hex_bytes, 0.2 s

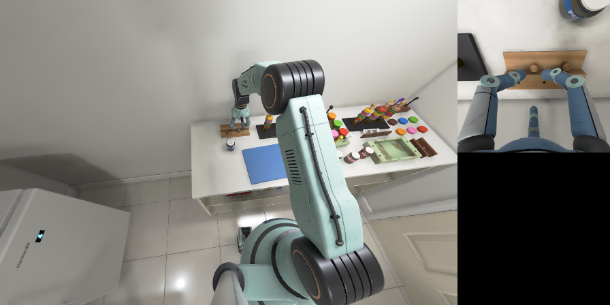R 58 674 556, 0 100 0, -91 0 41, 70, tips 0 -24 147, 20 12 147, -71 41 147. Base. Camera 731, 0 87 49, 100 0 0

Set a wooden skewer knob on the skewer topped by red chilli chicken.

7FC80D8A5800800800822800800800800800800800800800800800800
